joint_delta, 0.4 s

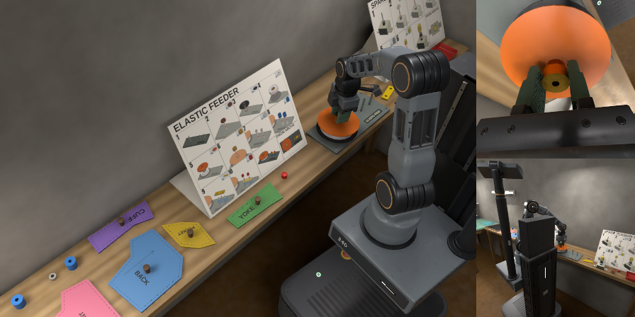R joints 111 11 119 0 49 90, -72 -352 883, 0 0 -100, 35 94 0, 30. Torso joints 398. Base. Camera 826 333 1906, -39 -53 -75, -81 58 0

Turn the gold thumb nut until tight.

R500503496497507999470 B500500500
